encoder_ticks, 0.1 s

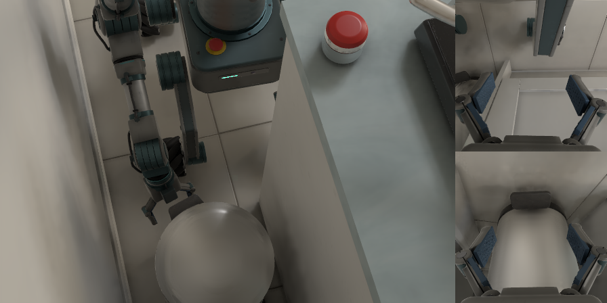R joints 12 5 -3 92 11 -49 -20, 401 -219 158, 35 12 -93, -33 94 0, 96. L joints -3 4 -25 132 -12 -97 22, 245 123 322, 0 0 -100, 0 100 0, 96. Torso joints 9. Base. Camera 944 -212 1910, -36 8 -93, 19 98 1
2181,2104,2014,3098,2178,1487,1823,96,2010,2097,1762,3550,1916,950,2293,96,9,0,0,2048

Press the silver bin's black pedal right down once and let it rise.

2174,2107,2015,3108,2181,1484,1823,96,2009,2097,1762,3550,1916,950,2293,96,9,0,0,2048
